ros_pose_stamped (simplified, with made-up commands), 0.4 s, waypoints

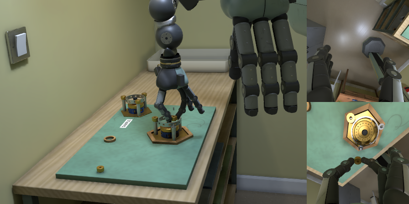R 411 -215 112, -1 0 -100, -90 -43 0, 15, tips 0 -17 144, 23 80 144, 0 15 146, -23 85 142. L 379 412 383, 0 0 -100, 0 -100 0, 126, tips 0 76 145, 23 -74 147, 0 -74 147, -23 -74 147. Base. Camera 543 924 540, -6 -95 -32, -99 9 -6
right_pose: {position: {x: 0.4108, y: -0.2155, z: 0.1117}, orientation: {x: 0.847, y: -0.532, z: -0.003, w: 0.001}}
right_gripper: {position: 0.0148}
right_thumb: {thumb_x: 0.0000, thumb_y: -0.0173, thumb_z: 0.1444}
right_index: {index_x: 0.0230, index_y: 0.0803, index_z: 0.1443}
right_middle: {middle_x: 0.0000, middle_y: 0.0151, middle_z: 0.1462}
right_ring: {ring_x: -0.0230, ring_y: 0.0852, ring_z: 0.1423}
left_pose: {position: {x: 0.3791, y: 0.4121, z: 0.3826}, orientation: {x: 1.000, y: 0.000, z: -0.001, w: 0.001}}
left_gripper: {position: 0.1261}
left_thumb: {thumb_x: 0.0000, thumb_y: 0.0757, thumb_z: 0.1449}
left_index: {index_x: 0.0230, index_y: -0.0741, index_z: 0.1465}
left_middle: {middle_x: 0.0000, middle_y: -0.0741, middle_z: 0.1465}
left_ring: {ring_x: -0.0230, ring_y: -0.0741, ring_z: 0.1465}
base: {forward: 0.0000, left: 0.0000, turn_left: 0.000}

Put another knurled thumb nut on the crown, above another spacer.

right_pose: {position: {x: 0.4115, y: -0.2369, z: 0.0969}, orientation: {x: 0.845, y: -0.535, z: 0.001, w: 0.003}}
right_gripper: {position: 0.0000}
right_thumb: {thumb_x: 0.0000, thumb_y: -0.0099, thumb_z: 0.1416}
right_index: {index_x: 0.0230, index_y: 0.0781, index_z: 0.1444}
right_middle: {middle_x: 0.0000, middle_y: 0.0026, middle_z: 0.1415}
right_ring: {ring_x: -0.0230, ring_y: 0.0856, ring_z: 0.1420}
left_pose: {position: {x: 0.3795, y: 0.4119, z: 0.3822}, orientation: {x: 1.000, y: 0.000, z: 0.000, w: 0.001}}
base: {forward: -0.0002, left: 0.0001, turn_left: 0.000}
